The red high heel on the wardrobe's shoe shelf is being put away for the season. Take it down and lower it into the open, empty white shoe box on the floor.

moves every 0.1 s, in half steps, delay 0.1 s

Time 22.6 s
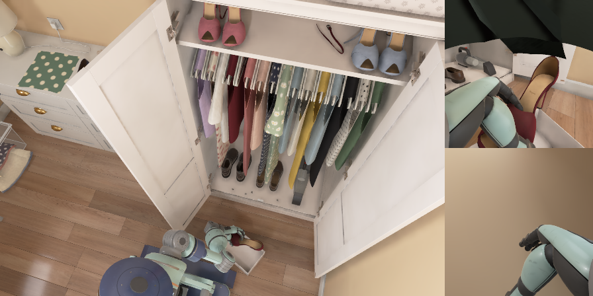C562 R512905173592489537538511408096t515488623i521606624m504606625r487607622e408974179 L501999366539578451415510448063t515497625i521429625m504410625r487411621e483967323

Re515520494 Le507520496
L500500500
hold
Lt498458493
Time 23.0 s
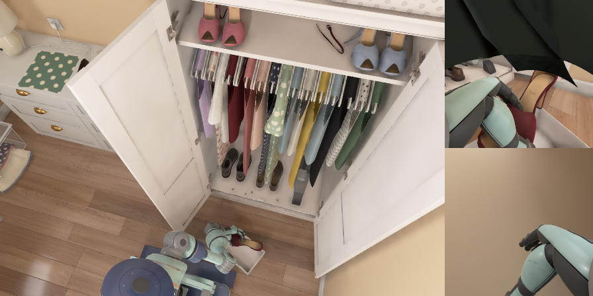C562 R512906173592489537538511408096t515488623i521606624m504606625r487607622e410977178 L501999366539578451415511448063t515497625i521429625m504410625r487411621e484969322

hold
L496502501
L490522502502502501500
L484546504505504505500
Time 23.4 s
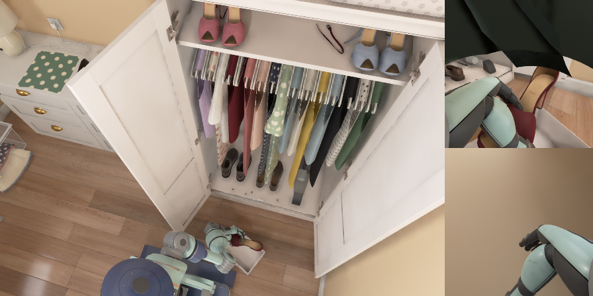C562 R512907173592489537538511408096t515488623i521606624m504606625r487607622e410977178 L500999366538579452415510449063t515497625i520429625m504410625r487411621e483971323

L479566505508508506500
L477578505510508506500
L478580503510506506500e446538515
L484574502507504504500e442536514
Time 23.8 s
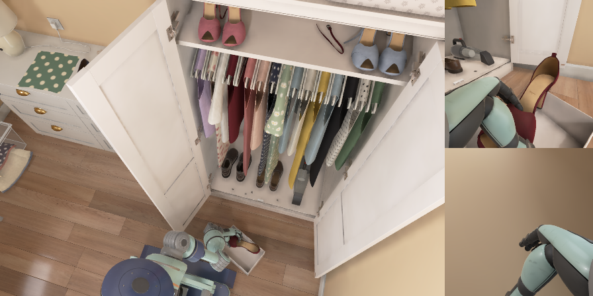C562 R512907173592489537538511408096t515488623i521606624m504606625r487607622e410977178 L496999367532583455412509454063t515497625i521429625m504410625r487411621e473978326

L490568500e443534518
L496562501502502500500e446530525
L500558500e448524531
L500554500504500499500e453520536
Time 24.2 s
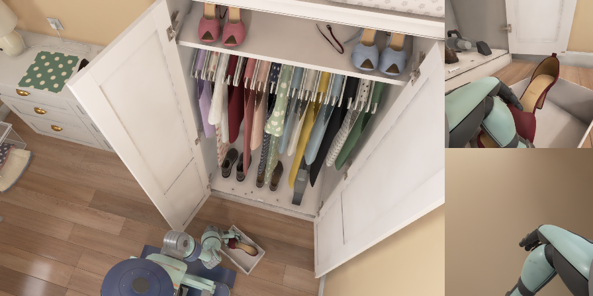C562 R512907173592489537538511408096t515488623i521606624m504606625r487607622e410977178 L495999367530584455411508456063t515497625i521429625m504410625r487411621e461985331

L500542500508498500500e466514522
L500526498515498501500e480508503
L500514498518498500500e493502489
L500512498518498500500i500503499m499519496r504513500e499500486
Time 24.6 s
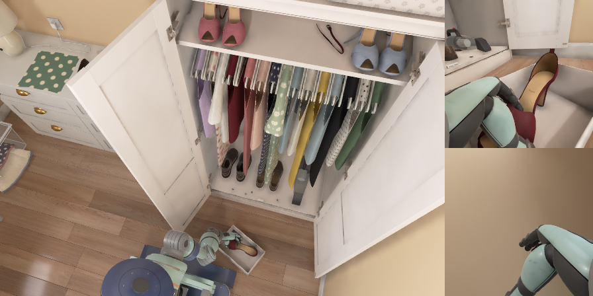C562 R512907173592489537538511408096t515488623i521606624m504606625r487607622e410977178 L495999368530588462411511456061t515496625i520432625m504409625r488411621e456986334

L504510499518498500500
L504510501521498501500i500498500
L502510501521498501500t499455489i500514495m499522497r503509500
L502512500519498502500t504453489m499522498r500505500e507496496
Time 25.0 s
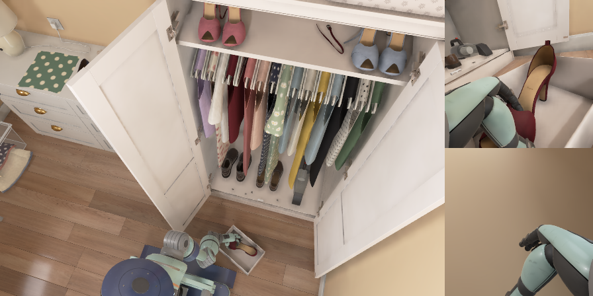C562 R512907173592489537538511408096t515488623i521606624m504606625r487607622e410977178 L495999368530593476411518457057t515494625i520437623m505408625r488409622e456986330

L501512498518496500500e512496499
L504512499518496500500i500503499r501505500e510494500
L504510499519496502500t500455487i500506498m500528496r503507500e506498499
L504510499519496502500i500508498m500528497
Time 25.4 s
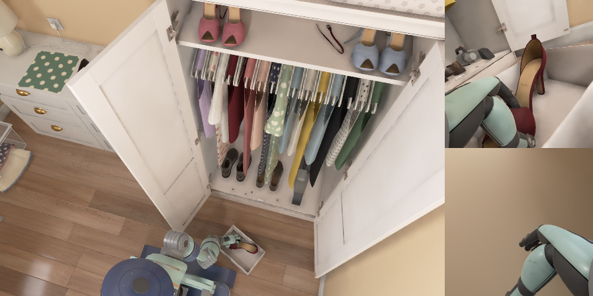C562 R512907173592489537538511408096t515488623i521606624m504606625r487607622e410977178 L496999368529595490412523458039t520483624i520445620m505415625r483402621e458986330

L503510497516496500500t498459486i500512496r506514501
L501508498515496501500t497461485i499514495m498513499r507518501
Lt496461485i499517493m498506500r508520502
L500498498
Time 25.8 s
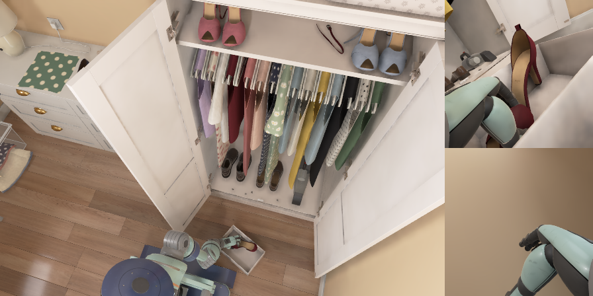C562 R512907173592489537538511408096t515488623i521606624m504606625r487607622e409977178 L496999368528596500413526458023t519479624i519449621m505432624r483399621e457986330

Lt497460484i501515493m499504500r508521501
Lt496459484r508520501
hold
L500498500499502502500
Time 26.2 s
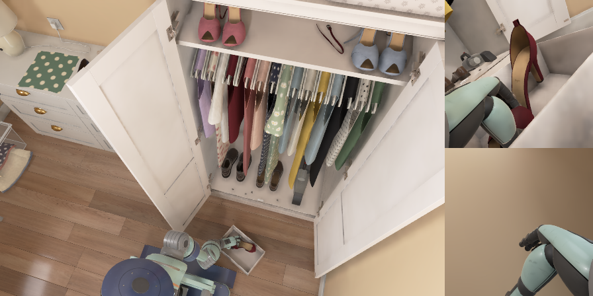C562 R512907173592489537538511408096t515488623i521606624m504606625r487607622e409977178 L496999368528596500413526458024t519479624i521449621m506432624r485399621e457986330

L500500498497504507500
L501500498498504509500t495459483
L501502498498504511500
L501502498496504511500e517494502
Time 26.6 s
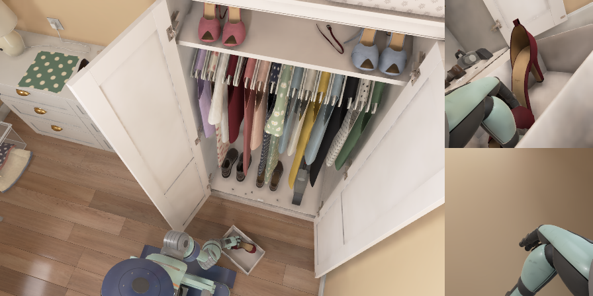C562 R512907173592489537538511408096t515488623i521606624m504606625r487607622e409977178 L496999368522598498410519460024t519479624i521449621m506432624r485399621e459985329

L500500498496504511500t494459483r507520501
L498500499496504509500
L498502499498504509500
hold
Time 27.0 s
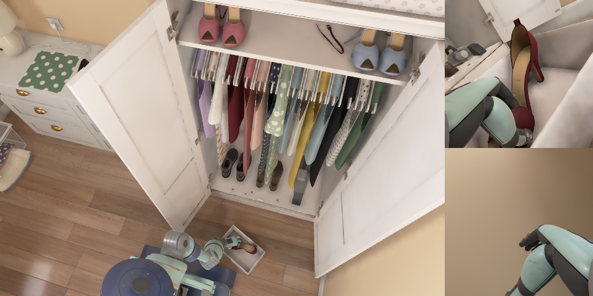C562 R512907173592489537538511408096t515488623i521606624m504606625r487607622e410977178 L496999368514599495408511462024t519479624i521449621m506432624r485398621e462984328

L498502499499500502500t493459483i499515492r508521501
hold
hold
Lt497466489i500512494m499503500r505514502
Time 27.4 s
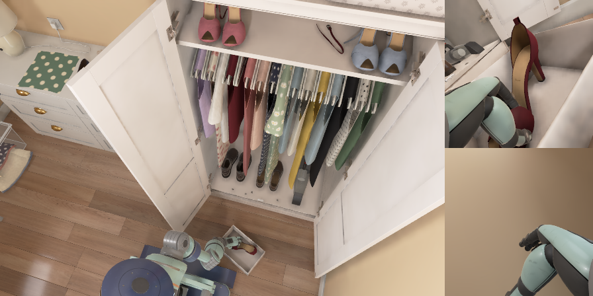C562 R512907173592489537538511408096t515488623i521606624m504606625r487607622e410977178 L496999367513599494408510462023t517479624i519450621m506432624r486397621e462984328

Lt497487497i501505498m499501500r503507501
Lt501500500i501500500m500500499r500501500
Lt501501500i501499500m500499500r500501500
Li501499500m500499500r501500500
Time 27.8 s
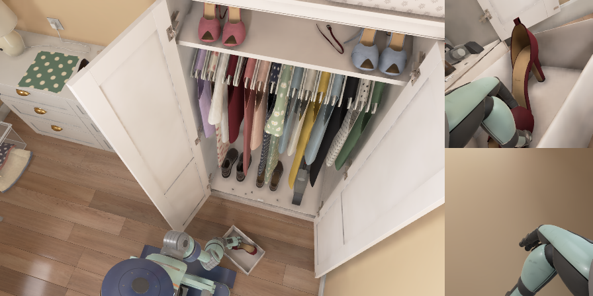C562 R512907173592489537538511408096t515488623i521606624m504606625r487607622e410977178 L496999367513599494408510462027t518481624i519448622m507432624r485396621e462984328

Lt500501500m500498500r501499500
Lt500502500i501498500m500497500r501498500
Lt499505500i500489502m499492501r502497501
Lt498507500i500476503m499487501
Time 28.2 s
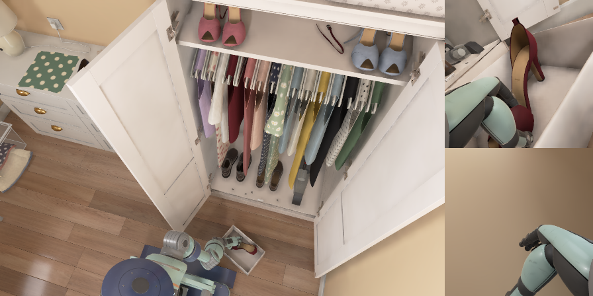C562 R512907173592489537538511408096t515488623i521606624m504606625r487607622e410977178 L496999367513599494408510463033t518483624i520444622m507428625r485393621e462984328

Lt498508500i501472503m498483500r503499501
L502498500500500500500t498508500i501477501m497481499r503501501
L502498500t499509500i501478500m496480498r503504501
Lt499510500i502476499m495479498r504505501
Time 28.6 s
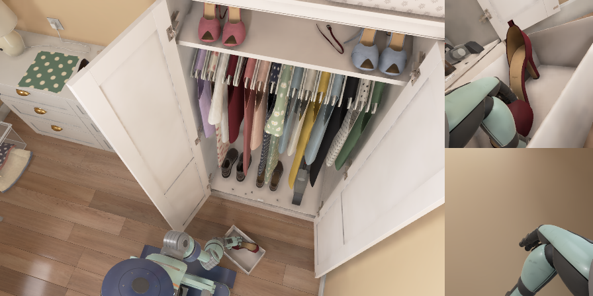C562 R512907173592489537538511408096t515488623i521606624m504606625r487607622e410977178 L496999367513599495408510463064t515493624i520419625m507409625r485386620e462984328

Lt500511500i502473498m494479497r504508502
Lt500511500i502474497m494479497r506512504
Lt500510499i502474494m493481496r507516505
Lt500508499i502475492m492483497r507518506
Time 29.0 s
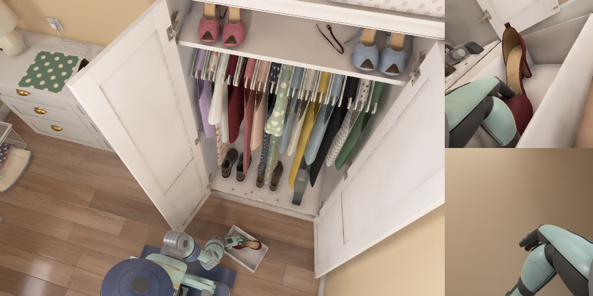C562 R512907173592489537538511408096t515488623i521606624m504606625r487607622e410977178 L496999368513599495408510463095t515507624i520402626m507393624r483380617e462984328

Lt500504499m491485497r508521507
Lt500501500i502483493m491487497r509523507
Li502488494m490489497r509526507
Li502492496m490491498r509528507
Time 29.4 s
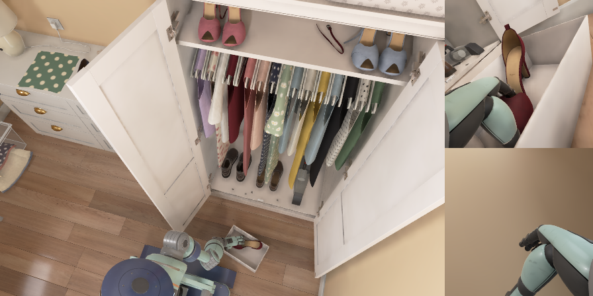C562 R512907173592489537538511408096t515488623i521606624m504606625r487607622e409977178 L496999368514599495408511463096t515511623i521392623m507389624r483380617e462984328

Li502495498m489492498r510530507
Li502498500m489492498r510533507
Li502501501m488492498r510534506
Li501503501m488492498r510536506
Li501504501m487492497r510537505
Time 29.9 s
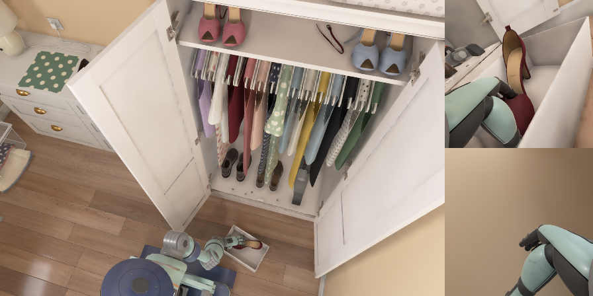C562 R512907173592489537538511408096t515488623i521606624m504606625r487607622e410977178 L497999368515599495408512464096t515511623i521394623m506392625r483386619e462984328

Li500505502m488493498r510535504
Li500505502
Li499511504r507518503
Li499509503r497483492
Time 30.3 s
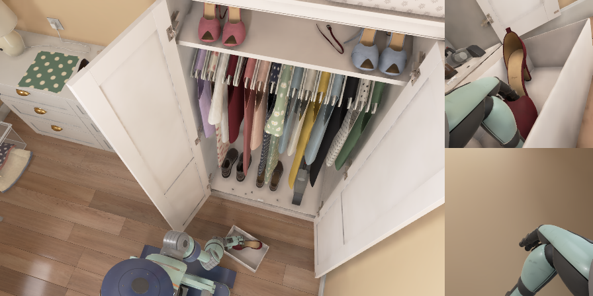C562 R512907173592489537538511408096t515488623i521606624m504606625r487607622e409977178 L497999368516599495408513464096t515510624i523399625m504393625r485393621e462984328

Lr496483492
Li499506501r497483492
Lm493497499r498485490
Li501505501m494498499r500493496
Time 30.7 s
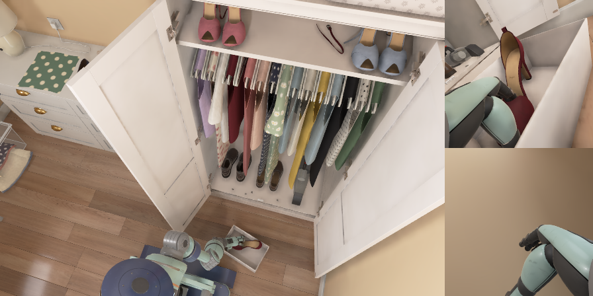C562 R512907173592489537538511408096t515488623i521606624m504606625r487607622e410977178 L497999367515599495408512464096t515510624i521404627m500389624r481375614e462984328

Lm495498499r501500500
Lr501504503
hold
hold
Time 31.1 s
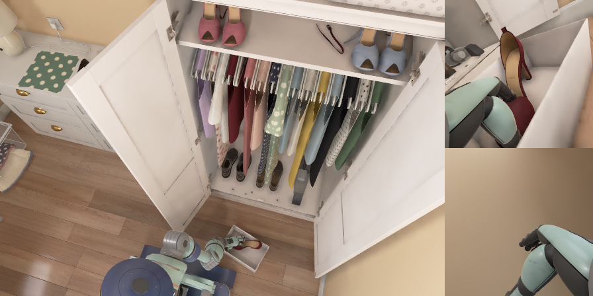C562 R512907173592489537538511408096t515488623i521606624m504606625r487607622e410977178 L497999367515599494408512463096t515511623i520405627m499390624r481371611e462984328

L494494501i501503501e516494496
L496480501e534484488
L504468501i500501500m497498500e544476486
L508462500i500501500m498497499e546472487
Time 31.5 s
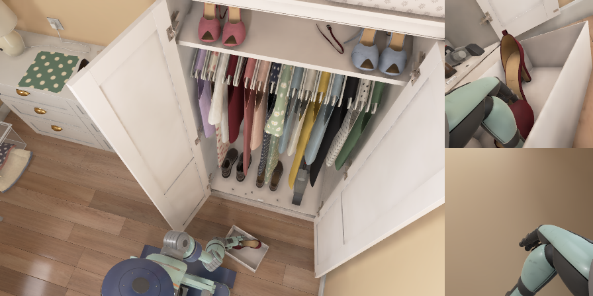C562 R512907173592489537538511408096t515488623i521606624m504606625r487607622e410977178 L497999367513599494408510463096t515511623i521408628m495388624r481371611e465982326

L508462500i500501500m498497499r501500500e547472489
L506464499r503500500e541474490
L504476499
Lr503500500
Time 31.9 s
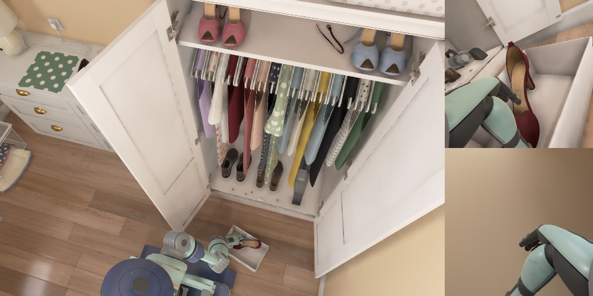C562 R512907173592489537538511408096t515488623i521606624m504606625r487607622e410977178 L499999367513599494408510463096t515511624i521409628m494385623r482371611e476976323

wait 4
L500500500
hold
L500500500
hold
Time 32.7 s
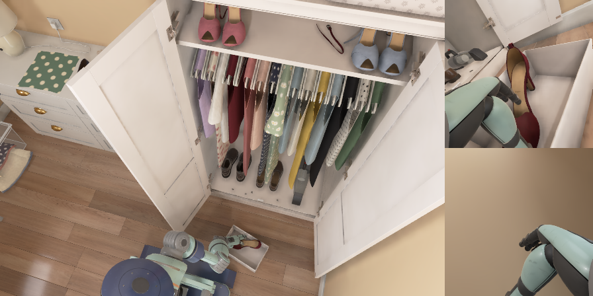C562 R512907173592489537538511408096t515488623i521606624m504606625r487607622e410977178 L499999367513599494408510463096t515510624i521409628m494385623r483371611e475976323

hold
L500472500498500499500i500486497m509510502r504517508
L500442500495500495500t500502499i500485496m509509502r504516508e530474479
L500420500492500494500r503513506e542464476
L497412503490500492500m503501501r502509504e541464480
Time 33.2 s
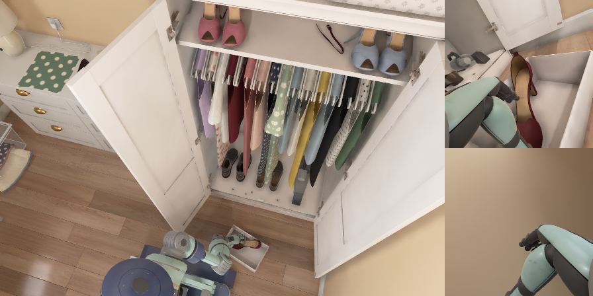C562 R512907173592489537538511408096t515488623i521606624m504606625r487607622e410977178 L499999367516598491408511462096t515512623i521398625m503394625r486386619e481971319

L491410504481500488500e533470490
L483412506474500486500m501500500e522482507
L474424510470500485500e511494522
L469434509467500483500e495510524
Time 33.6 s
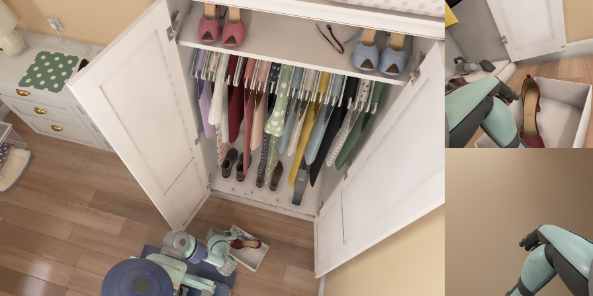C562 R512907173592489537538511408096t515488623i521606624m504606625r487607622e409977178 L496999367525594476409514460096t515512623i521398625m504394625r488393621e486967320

L470442511465498484500e488518527
L471448509467498483500e483520523
L478454509472500484500e477522514
L479464507477500489500e474520504
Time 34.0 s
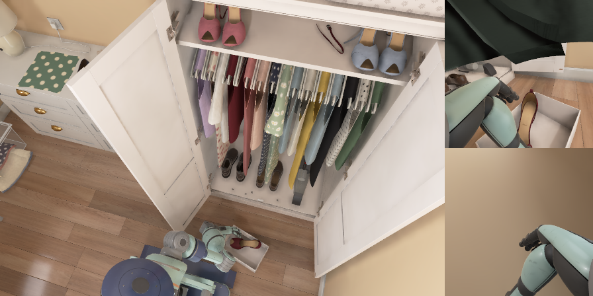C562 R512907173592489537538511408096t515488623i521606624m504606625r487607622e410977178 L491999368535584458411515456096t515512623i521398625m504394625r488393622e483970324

L488480503486500495500e485512499
L496492501495500497500
hold
hold
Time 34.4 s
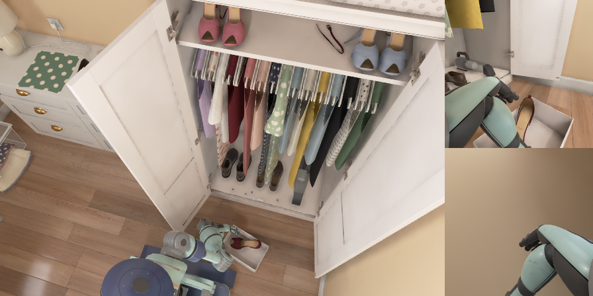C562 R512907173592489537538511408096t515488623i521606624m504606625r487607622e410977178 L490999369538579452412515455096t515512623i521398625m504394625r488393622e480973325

hold
hold
hold
hold
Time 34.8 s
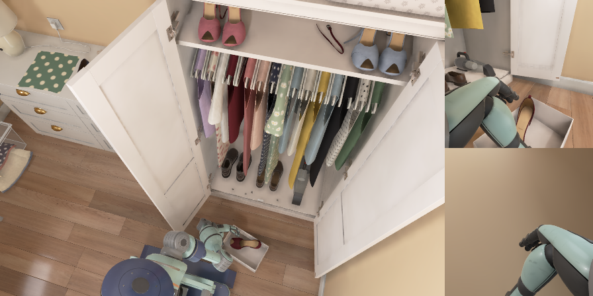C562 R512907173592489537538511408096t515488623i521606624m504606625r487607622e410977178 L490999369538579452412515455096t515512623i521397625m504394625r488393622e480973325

hold
hold
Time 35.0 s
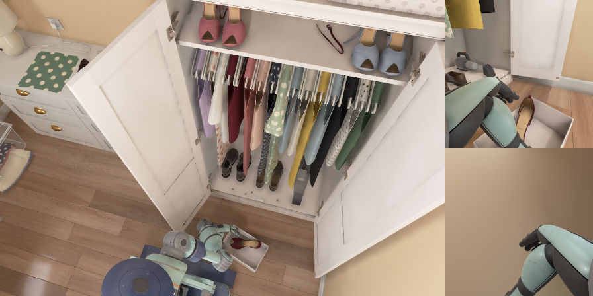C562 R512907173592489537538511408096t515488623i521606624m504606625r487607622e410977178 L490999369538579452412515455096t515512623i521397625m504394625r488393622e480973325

hold
hold
hold
hold
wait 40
done
